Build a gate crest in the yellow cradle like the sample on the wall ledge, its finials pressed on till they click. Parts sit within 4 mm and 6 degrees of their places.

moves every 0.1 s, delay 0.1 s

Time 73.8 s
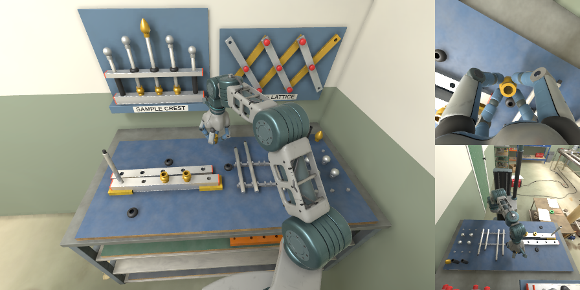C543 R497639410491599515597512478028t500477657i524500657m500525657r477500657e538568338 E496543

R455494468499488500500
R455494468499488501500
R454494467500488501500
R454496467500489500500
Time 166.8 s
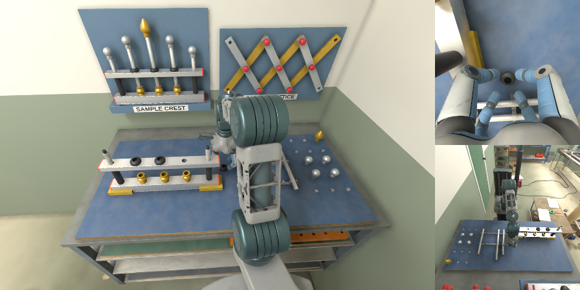C543 R509656390500600500573500568048t500467658i534500658m500533657r467500657e522556327 E496543

R500515500
R500508500
hold
hold
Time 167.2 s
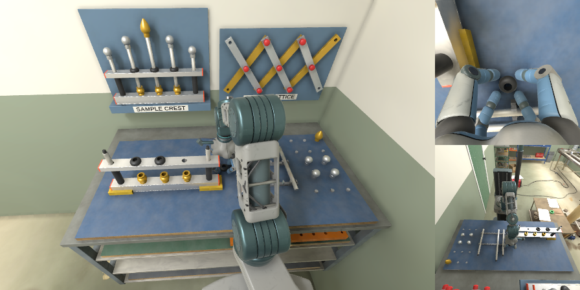C543 R509661390500600500573500568048t500467657i534500657m500533657r467500657e521558330 E496543

Rt500505500i495500500m500496500r504500500
hold
Rt500505500m500496500
Rt500505500i495500500m500496500r504500500
Rt500505500i495500500m500496500r504500500
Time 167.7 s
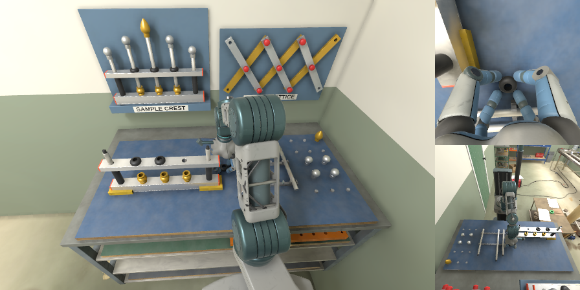C543 R509661390500600500573500568039t500471657i529500657m500530657r470500657e521558330 E496543

Rt500505500i495500500m500496500r504500500
Rt500501500i495500500m500501500r504500500
Rt500503499i496500499m500496499r503500499
Rt500505497i492500496m500491496r508500496
Rt500508496i488500494m500486494r512500494
R501497500
